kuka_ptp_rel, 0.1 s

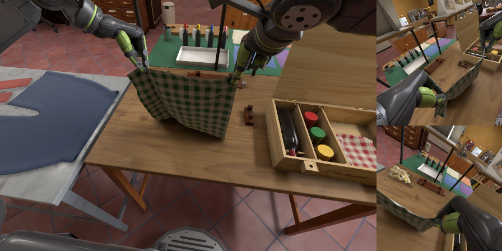R joints 121 32 -93 113 83 -84 91, 454 -56 295, 1 14 -99, 99 -12 -1, 0, tips 20 41 125, 19 51 126, 7 45 63, -10 43 56, -22 42 51. L joints 98 59 -75 98 107 -71 19, 487 192 286, -18 -32 -93, -87 49 0, 0, tips 19 -41 126, 18 -53 126, 6 -45 63, -10 -43 56, -22 -42 51. Torso joints 365. Base. Head 8 50. Camera 99 12 529, 63 9 -77, 14 -99 0

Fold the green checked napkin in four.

R: PTP_REL {A1 0.45, A2 -0.58, A3 0.64, A4 -3.26, A5 1.32, A6 -0.35, A7 -4.12}
L: PTP_REL {A1 0.14, A2 -0.73, A3 0.77, A4 -1.70, A5 0.95, A6 -0.49, A7 0.67}
